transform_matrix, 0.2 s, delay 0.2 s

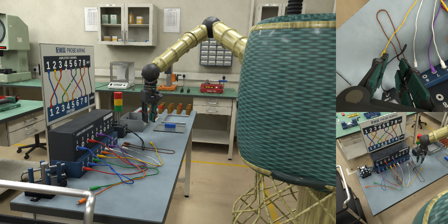R 610 -308 158, 4 -3 -100, 75 67 1, 27. Base. Camera 256 945 492, 19 -95 -22, -98 -21 3
matrix: -0.665 0.745 0.042 0.610 0.745 0.667 -0.029 -0.308 -0.049 0.012 -0.999 0.158; gripper: 0.027
base: 0.000 0.000 0.000

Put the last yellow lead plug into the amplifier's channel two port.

matrix: -0.579 0.814 0.031 0.593 0.814 0.580 -0.036 -0.340 -0.047 0.004 -0.999 0.097
